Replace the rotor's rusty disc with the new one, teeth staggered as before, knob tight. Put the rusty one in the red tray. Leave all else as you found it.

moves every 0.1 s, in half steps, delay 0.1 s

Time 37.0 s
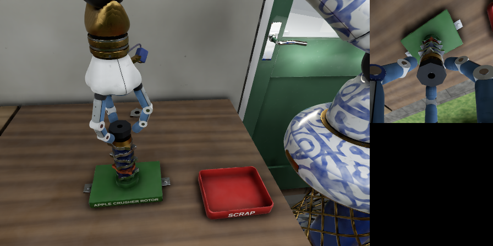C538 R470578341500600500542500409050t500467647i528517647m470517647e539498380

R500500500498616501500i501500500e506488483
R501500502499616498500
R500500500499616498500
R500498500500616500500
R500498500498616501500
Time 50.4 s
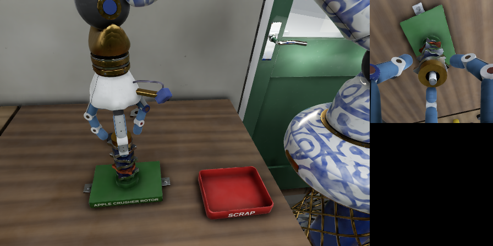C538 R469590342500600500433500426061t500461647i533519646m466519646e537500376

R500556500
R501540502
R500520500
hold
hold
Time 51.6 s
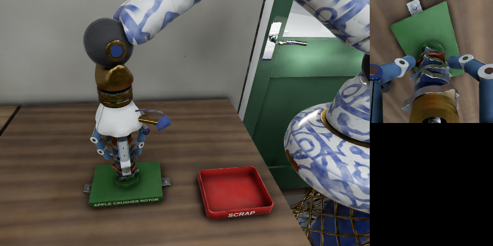C538 R469601342500600500433500426052t500467647i529517646m471517646e535504377

Rt500505500i497498500m504498500
Rt500505500i497498500m504498500
Rt500505500i497498500m504498500
Rt500505500i499500500m504498500
Rt500499500i501500500m504497500
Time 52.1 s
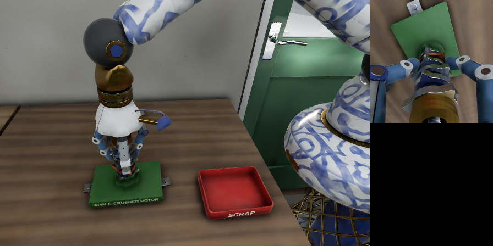C538 R469601342500600500433500426041t500473647i527516646m476514647e535504377

Rt500502500i499499500m501499500
Rt500508497i490494497m508495497
Rt500514495i484491494m513492494
Rm514492494
hold
Rm513492494
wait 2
R500478500
R500456500
R503440501t500514495i484490493m515491493
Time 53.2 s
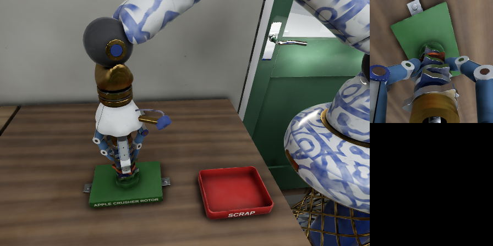C538 R469598342500600500433500426038t500474647i525515646m478513646e536502377

R501434502t500515494i482489492m517490492
R501432502t500517493i480487491m519489490
R500432500
R501432502t500516493
R498436505
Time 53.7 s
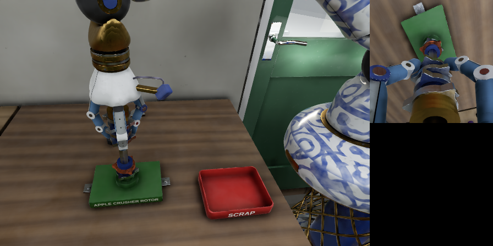C538 R469580342500600500433500426038t500475646i525515646m478513646e541495376

R494450517
R486470533
R476494556
R467516574
R465540579e479542535
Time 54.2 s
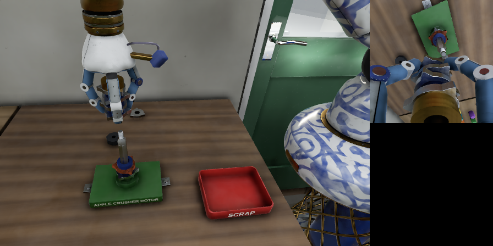C538 R465573352500600500433500426038t500475646i525514646m478513646e540497380

R466556576e476548534
R465566574
R467568572
R471566566
R476562558
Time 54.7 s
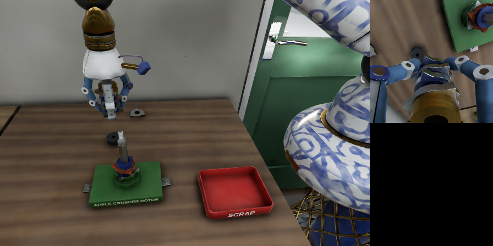C538 R455590372501600499433500426038t500475646i525514646m478513646e533512387

R484552538
R492542518
R498522505
hold
R502496499
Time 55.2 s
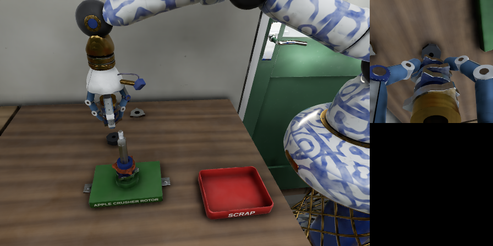C538 R452602379500600499433500426038t500475646i525514646m478513646e531519389

hold
hold
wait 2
R502494499
hold
hold
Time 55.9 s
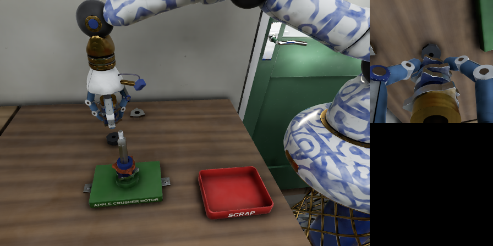C538 R452602379500600500433500426038t500475646i525514646m478513646e531518389

hold
R499512503i479488490m518488491
R497530503
R497542503
R499544504
R501542502
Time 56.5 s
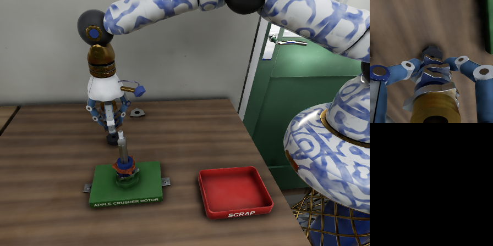C538 R452609380500600499433500426038t500475646i525515646m478513646e529523389

R500536500
R500524500
R500512500
hold
hold
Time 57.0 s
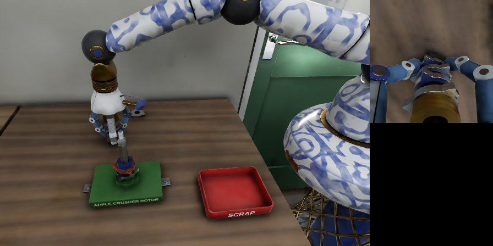C538 R452617380500600499433500425037t500475646i525515646m478513646e528527389

R500502500t500512495i485490493m514492494
Rt500504498i495497498m505497498
Rt500499500i501500500m499500500
Rt500499500i501501500m499501500
Rt500499500i501501500m499501500
Rt500498500i502501500m498501500
Rt500497500i502501500m498501500
Ri502501500
Rt500497500i501500500m498501500
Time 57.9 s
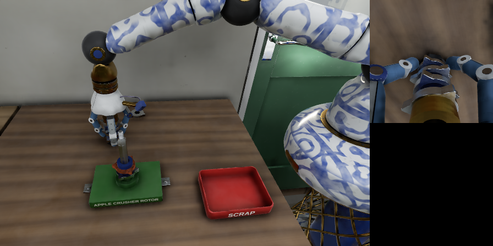C538 R452617380500600499433500426047t500469647i529517646m474515646e528527388

Ri499499500
R500494500
R500476500
R502454499
R503436501
R502424499e512466504
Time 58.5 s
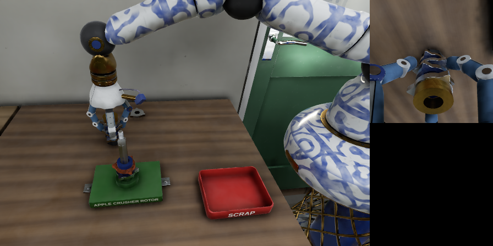C538 R452608380500600500433500426048t500468647i528516646m473516646e530522389

R501420497
R503424497
R505438490500492500500
R508452482500482500500
R513464476502472499500
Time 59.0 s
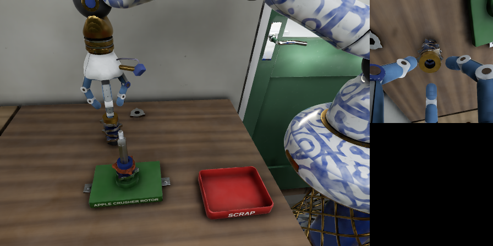C538 R453590378500600500438499421048t500468647i528516646m473516646e533513388

R513472472500466500500
R512476470500464500500
R514478469500464500500
R515478467500462500500
R516478469499462498500
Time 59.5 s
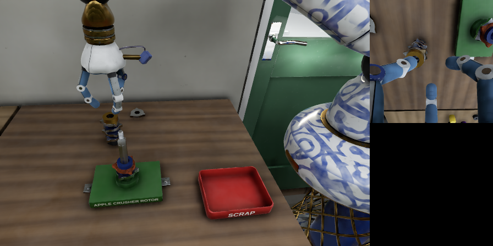C538 R457583369499600500469500405048t500468647i528516646m473516646e536507387

R514478469499464498500
R514480469500464500500
R515480467500464500500
R515478467500464500500e506490500
R515480467500462500500
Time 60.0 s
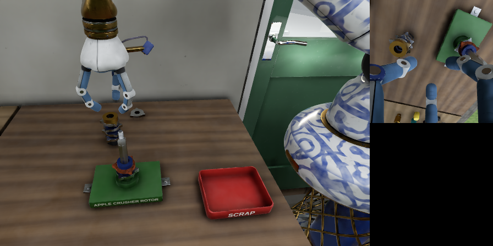C538 R461577360500600500504500400048t500468647i528516646m473516646e538503386

R515482467500462500500
R517486464500464500500
R517488464500464500500
R517488464500464500500
R517490464500462500500
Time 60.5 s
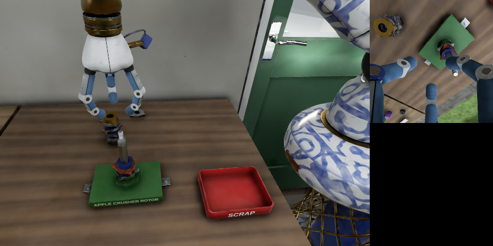C538 R465573351499600500539500408048t500468647i528516646m473516646e539499384

R517496464500462500500
R517502464500466500500
R513520472500478500500
R510538479500490500500
R504560488499496498500e485524505
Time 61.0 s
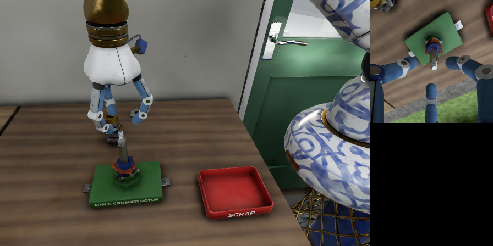C538 R469577342499600500561500421048t500468647i528516646m473516646e539500383

R501574496e482532509
R500578500500500500500e483532506
R500576500
R500564500
R500548500
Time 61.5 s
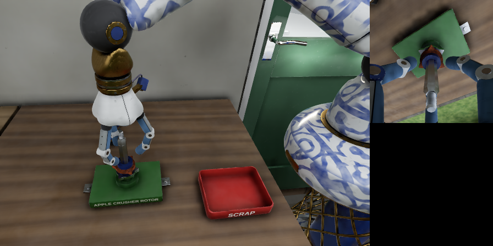C538 R469597342500600500562500421048t500468647i528516646m473516646e534508384

R501526502
R501508502
hold
hold
Rt500503500i498499500m502499500
Rt500505500i496498500m504498500
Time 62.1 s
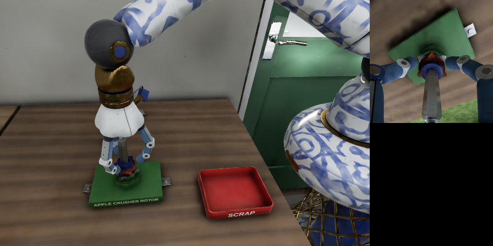C538 R470601342500600500562500421047t500468647i527516646m473516646e533510384

Rt500505500i496498500
Rt500505500i496498500m504498500
Rt500505500i496498500m504498500
Rt500505500i496498500m504498500
Rt500505500i496498500m504498500
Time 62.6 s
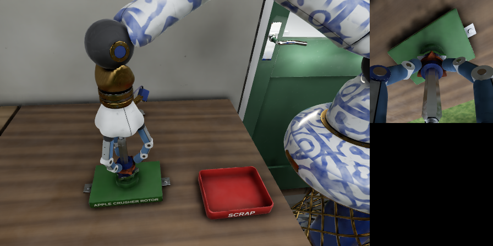C538 R470601342500600500562500421033t500477647i521513646m479513646e533510384

Rt500505500i496497500m504497500
Rt500505500i496497500m500499500
Rt500503498i496497498m504497498
Rt500508496i490494495m511494495
Rt500511494i486492492m516491492
Rt500509496i490494495m512493495
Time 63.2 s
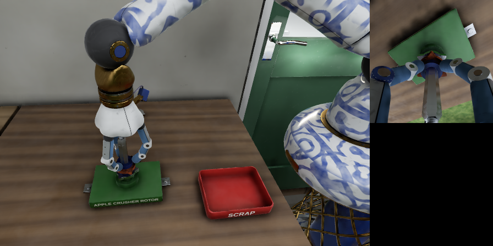C538 R470601342500600500562500421027t500480646i519511646m481511646e533510384

Rt500505498i494496497m508496497
R500504500m504498498
Rt500502500i495498499m505497498
Rt500503499i494497498m506496497
R500500500i493496497m507496497
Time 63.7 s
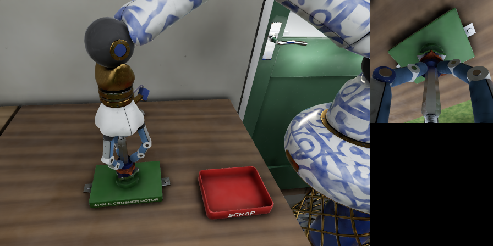C538 R470600342500600500562500421019t500484645i516509645m484509645e533509384

R500484500t500504498i492496496m509495496
R500462500t500505498i491495496
R500442500t500506497i490495495m511494495
R501434502t500507497i489494494m511494494
R501432502t500508496i488493493m513493493
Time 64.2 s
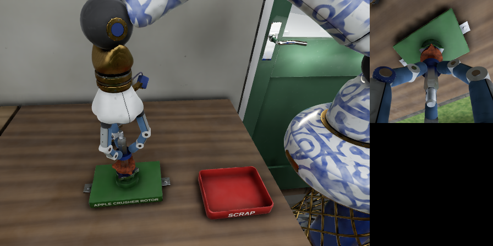C538 R470589342500600500562500421019t500484645i516509645m484509645e536504383

R500432500
R500432500t500508496
R501434504e511482500
R508446510
R515462522
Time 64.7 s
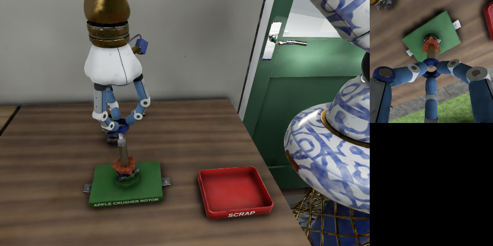C538 R470571343500600500561500421019t500484645i516509645m484509645e540498383

R529484538
R538506552
R543534559
R543556559
R537570555
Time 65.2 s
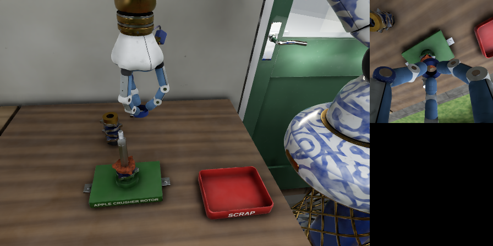C538 R480576356500600500561500421019t500484645i516509645m484509645e549492394

R535578549
R532584546e507516536
R532584546e502520535
R531584544e501522532
R530584540e497524527
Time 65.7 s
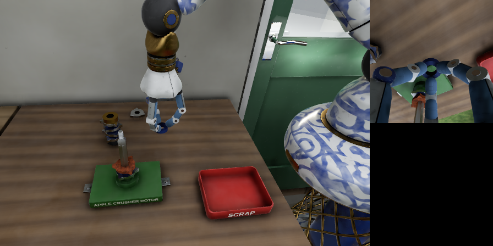C538 R489599369500600500561500421019t500484645i516509645m484509645e551496404

R525582533e490528521
R517576524e486530514
R509564512e483528506
R503546503e484524502
R501524502
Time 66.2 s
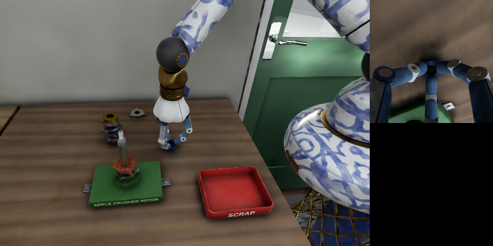C538 R494618375500600499562499421019t500484645i516509645m484509645e547504407

hold
hold
Rt500506497i490495495m510494495
R500502500t500495500i500501499m500500499
R500500500t500483501i512507501m488507501
Rt500480502i516510502m484510502
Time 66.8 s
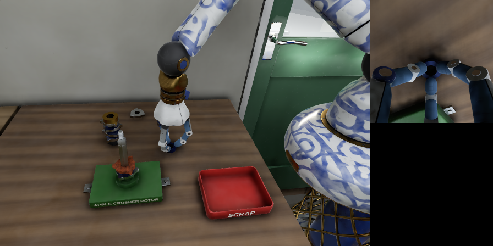C538 R494619375500600500561500421020t500482644i516509644m484509645e547504407

R498496501t500482502i516509502m485509502
R500490500t500492501i509505501
R500474500t500498500
R497456497m499501500
R491434486
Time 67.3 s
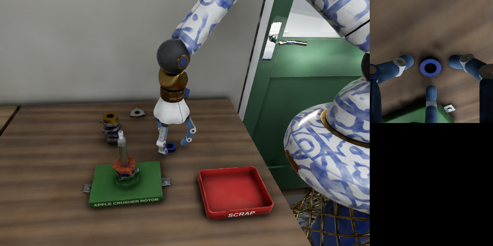C538 R494615375500600500562500421058t500463647i532518646m468518647e549501407

R482420475
R476414462
R471414455
R468416452e494486472
R464418449e489492470
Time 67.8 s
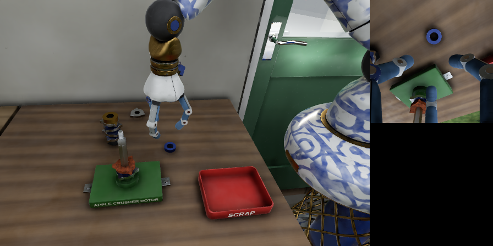C538 R487593366500600500561500421058t500463646i532518647m468519647e551493400

R461422446e483496464
R459428440
R455446435
R452464432
R460488442
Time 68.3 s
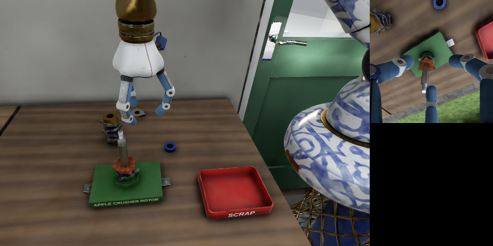C538 R476574349500600500562500421058t500463646i532518647m468519647e543495387

R470510458
R481534477
R491556488
R496568495
R500574500
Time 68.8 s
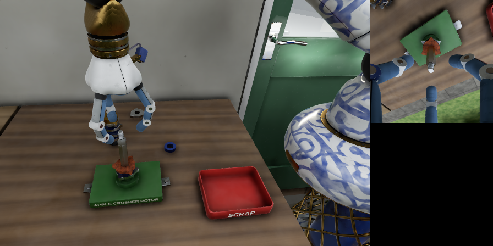C538 R470582341500600500562500421058t500463646i532518647m468519647e537502382

R501576502e484532508
R500574500e484534508
R500564500
R500548500
R500524500
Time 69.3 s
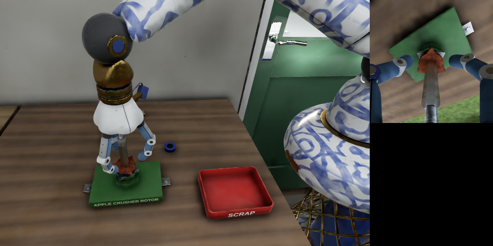C538 R470601341500600500562500421058t500463646i532518647m468519647e533510383

hold
hold
Rt500502500i498499500m502499500
R500500500t500504500i496498500m504497500
Rt500504500
Rt500504500i496498500m504497500
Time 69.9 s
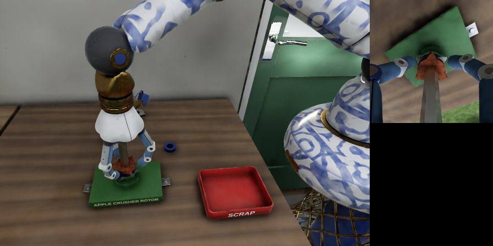C538 R469603341500600500562500421051t500466646i529517646m471516647e532511383

Rt500504500i496498500m504498500
Rt500504500i496498500m504498500
Rt500504500i496498500m504498500
Rt500504500i496498500m504498500
Rt500504500i496498500m504498500
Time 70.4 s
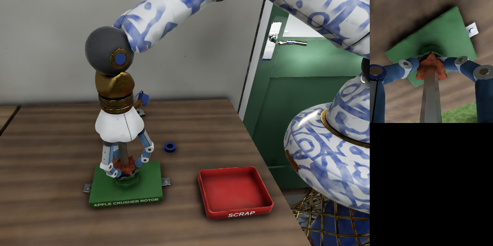C538 R469603341500600500562500421040t500472647i524514647m476514647e532511383

Rt500502500i497498499m503498499
Rt500506498i491495496m509495496
Rt500511495i485491493m516491492
Rt500513495i484491493m517491492
Rt500508497i490494496m510494496
Rt500502500i494497498m507497498
Rt500503499i492496497m508496497
Ri491495496m509495496
R501502502t500505498i490495496m510495496
R501482502i489494495m511494495
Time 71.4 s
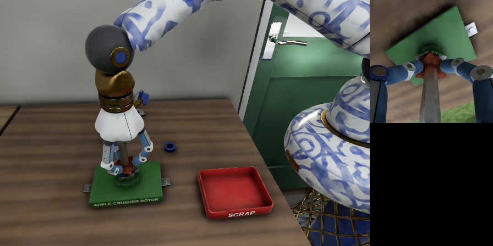C538 R470603341500600500562500421029t500478644i520511645m480511645e533510383

R501458502t500506497i488493494m512494494
R501438502t500507497m513493494
R501430502
R501428502
R501426502
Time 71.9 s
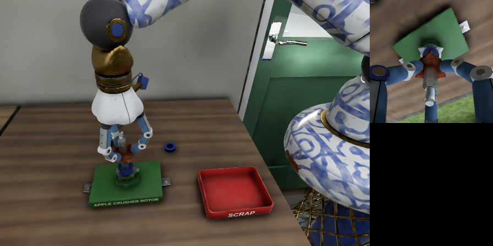C538 R470589341500600500562500421029t500478644i519511645m480511645e537503383

R500426500e512478498
R503430501e512480498
R515442499t500507497e517476500
R529458498
R552482498
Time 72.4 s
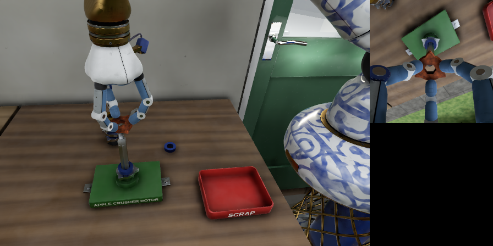C538 R472571341500600500561500421029t500477645i520511645m480511645e542496383

R573506497
R588526496
R592540496
R595550497
R594554495e535474513
